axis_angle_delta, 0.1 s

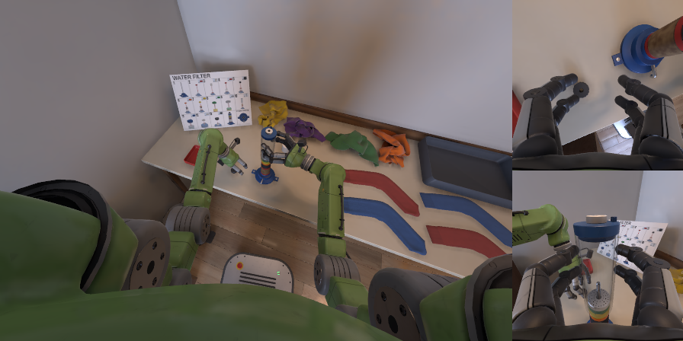R 550 34 263, 42 91 0, 91 -42 0, 52, tips 18 -34 146, 18 34 146, -18 34 146, -18 -34 146. L 545 177 69, 20 -28 -94, -54 -83 13, 58, tips 18 37 146, 18 -37 147, -18 -37 147, -18 37 146. Base. Camera 100 12 786, 52 9 -85, 16 -99 0

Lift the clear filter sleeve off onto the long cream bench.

right position: 0.0 0.0 5.1; rotation: 0.69 -0.37 0.62 0.2; gripper: 3.7; thumb: 0.0 1.0 -0.2; index: 0.0 -1.4 -0.3; middle: 0.0 -1.4 -0.3; ring: 0.0 1.5 -0.3
left position: -0.2 -1.1 0.6; rotation: -0.54 -0.53 -0.66 11.4; gripper: 5.9; thumb: 0.0 0.0 0.1; index: 0.0 0.0 0.0; middle: 0.0 0.0 0.0; ring: 0.0 0.1 0.1
base: 0.0 0.0 0.0
